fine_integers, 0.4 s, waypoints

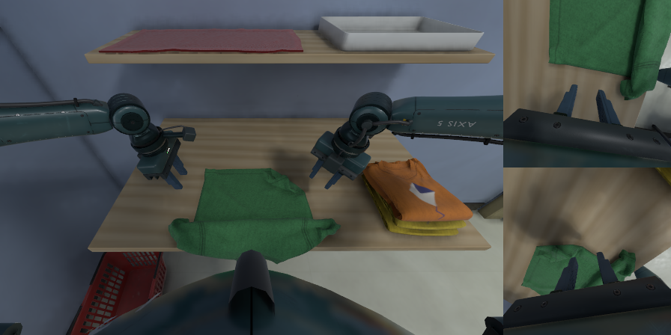R 454 -184 875, 12 15 -98, -63 -75 -19, 36. L 461 193 869, 11 -17 -98, -99 7 -12, 36. Base. Head 0 45. Camera 111 0 1260, 71 0 -71, 0 -100 0
45354,-18435,87462,-27794,10179,-974,3608,46072,19262,86905,20990,-22657,3128,3611,0,0,0,-4,7857

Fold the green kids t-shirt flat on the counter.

47328,-16046,88141,-28911,5922,-2725,3308,49002,18016,87173,25775,-17360,4053,3311,-13,1,0,-3,7854
